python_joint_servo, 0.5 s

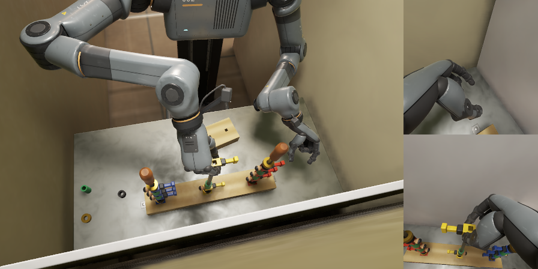R joints 76 63 -62 119 64 -71 95, 595 -42 369, -1 41 -91, 98 -18 -9, 5, tips 17 30 123, 25 59 125, 6 45 64, -14 43 56. L joints 1 30 -25 121 -18 -91 132, 543 278 167, 66 -16 -73, -9 -99 14, 29, tips 17 -15 123, 26 -78 125, 6 -43 75, -13 -40 66. Torso joints 615. Camera 770 -117 949, -40 8 -91, 10 99 4
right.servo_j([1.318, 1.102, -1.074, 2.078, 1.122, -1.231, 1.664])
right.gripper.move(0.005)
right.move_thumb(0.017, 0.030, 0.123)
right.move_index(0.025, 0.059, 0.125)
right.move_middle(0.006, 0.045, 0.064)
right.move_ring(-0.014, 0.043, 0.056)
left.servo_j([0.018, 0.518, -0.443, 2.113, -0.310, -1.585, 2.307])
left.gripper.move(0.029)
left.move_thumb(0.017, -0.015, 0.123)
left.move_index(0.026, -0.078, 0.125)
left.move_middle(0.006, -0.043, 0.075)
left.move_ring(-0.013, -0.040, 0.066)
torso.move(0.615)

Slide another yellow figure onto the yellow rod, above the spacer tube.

right.servo_j([1.198, 1.073, -1.144, 2.085, 0.953, -1.149, 1.708])
right.gripper.move(0.000)
right.move_thumb(0.021, 0.046, 0.118)
right.move_index(0.024, 0.043, 0.119)
right.move_middle(0.006, 0.044, 0.065)
right.move_ring(-0.013, 0.043, 0.056)
left.move_middle(0.006, -0.044, 0.074)
